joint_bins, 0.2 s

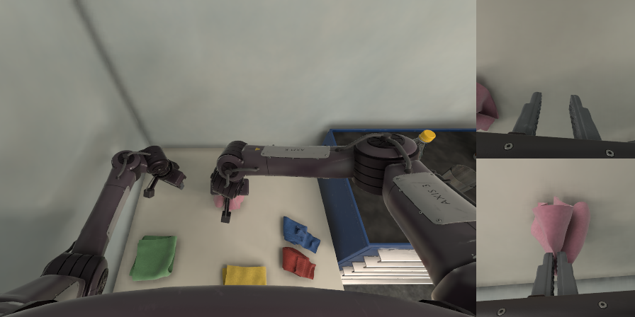R joints 67 9 -102 81 -62 -42 157, 481 25 960, 38 -1 -92, 1 100 -1, 4. L joints 18 16 -7 69 -55 -65 33, 537 234 899, 15 -6 -99, 43 90 1, 34. Torso joints 940. Base. Head 0 54. Camera 130 2 1641, 58 0 -82, 0 -100 0

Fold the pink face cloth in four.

109 131 135 131 132 116 121 4 128 128 127 127 130 129 127 78 130 128 128 128 128 128
